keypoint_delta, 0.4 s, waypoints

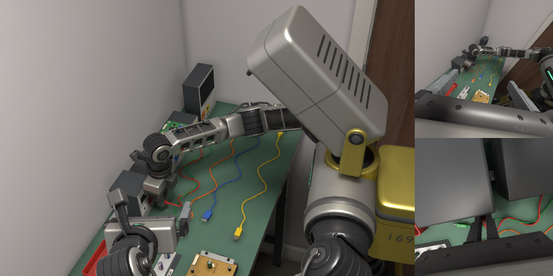R -188 1026 911, -6 100 3, 36 0 93, 11. L -134 672 572, 9 43 90, 100 -8 -6, 110. Base. Camera 1071, -4 66 75, 100 6 0

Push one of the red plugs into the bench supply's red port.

R498499501504501510496501490 L500500501 B500500500
